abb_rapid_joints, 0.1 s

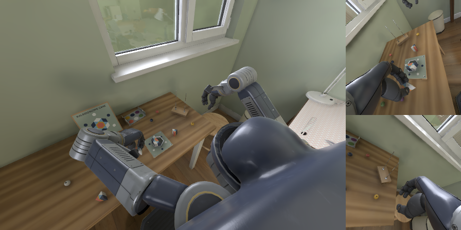R joints 107 67 -62 115 67 -88 16, 346 -481 923, 0 0 -100, 94 -35 0, 23, tips 15 28 125, 24 66 125, 7 66 125, -10 40 66, -21 39 59. L joints -89 91 95 108 -53 -79 -84, 385 -84 859, -1 0 -100, -50 86 1, 11, tips 15 -33 124, 24 -59 126, 6 -59 125, -10 -41 58, -22 -41 52. Torso joints 467. Base. Camera 95 -52 1329, 55 -42 -72, -61 -79 0
T_ROB_R: MoveAbsJ [106.6,67.3,-62.2,114.5,66.7,-87.8,15.6], vmax, fine, tool0;
T_ROB_R: g_MoveTo 23.4;
T_ROB_R: Set_thumb [14.6,27.9,124.7];
T_ROB_R: Set_index [23.7,66.2,125.2];
T_ROB_R: Set_middle [6.6,66.3,125.4];
T_ROB_R: Set_ring [-9.5,40.2,65.7];
T_ROB_R: Set_little [-21.1,39.1,59.2];
T_ROB_L: MoveAbsJ [-89.1,91.2,95.3,107.7,-52.9,-79.0,-83.5], vmax, fine, tool0;
T_ROB_L: g_MoveTo 10.6;
T_ROB_L: Set_thumb [14.7,-33.3,124.5];
T_ROB_L: Set_index [24.2,-58.7,125.9];
T_ROB_L: Set_middle [6.0,-59.0,125.3];
T_ROB_L: Set_ring [-10.0,-41.1,57.6];
T_ROB_L: Set_little [-21.6,-40.9,52.2];
Set_torso [466.6];
Set_base [0.0,0.0,0.0];

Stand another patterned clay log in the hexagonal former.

T_ROB_R: MoveAbsJ [107.0,66.4,-63.1,114.8,65.8,-87.3,15.3], vmax, fine, tool0;
T_ROB_R: Set_thumb [14.7,27.1,124.7];
T_ROB_R: Set_index [23.6,66.0,125.1];
T_ROB_R: Set_middle [6.6,66.4,125.4];
T_ROB_R: Set_ring [-9.6,40.1,65.7];
T_ROB_R: Set_little [-21.0,39.7,58.6];
T_ROB_L: MoveAbsJ [-95.4,89.8,95.3,100.1,-57.1,-63.7,-61.1], vmax, fine, tool0;
T_ROB_L: g_MoveTo 0.0;
T_ROB_L: Set_thumb [16.5,-45.8,120.8];
T_ROB_L: Set_index [23.0,-50.3,123.8];
T_ROB_L: Set_middle [6.0,-52.9,123.1];
T_ROB_L: Set_ring [-9.9,-41.9,56.4];
T_ROB_L: Set_little [-21.3,-41.1,51.6];
Set_torso [472.2];
